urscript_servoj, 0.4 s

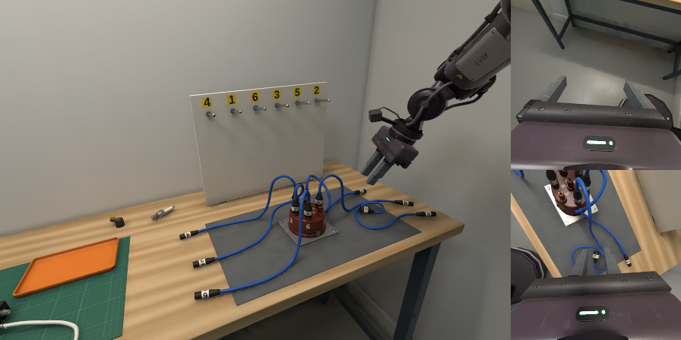R joints 135 9 106 100 68 13 -45, 429 -566 953, 46 -2 -89, 37 -91 21, 29. L joints 105 121 -76 140 -69 18 -94, 369 355 981, 61 -30 -73, -50 -86 -7, 110. Torso joints 601. Camera 463 91 1246, 37 -84 -40, -92 -38 -6
servoj([2.3494, 0.1552, 1.8450, 1.7509, 1.1834, 0.2325, -0.7806]) # right
rq_move(188) # right
servoj([1.8376, 2.1159, -1.3300, 2.4408, -1.2081, 0.3209, -1.6337]) # left
rq_move(0) # left
set_torso([0.601])

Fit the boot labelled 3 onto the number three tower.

servoj([2.3528, 0.4564, 1.8993, 1.7698, 1.2283, 0.0165, -0.9010]) # right
servoj([1.8369, 2.1149, -1.3303, 2.4402, -1.2079, 0.3198, -1.6337]) # left
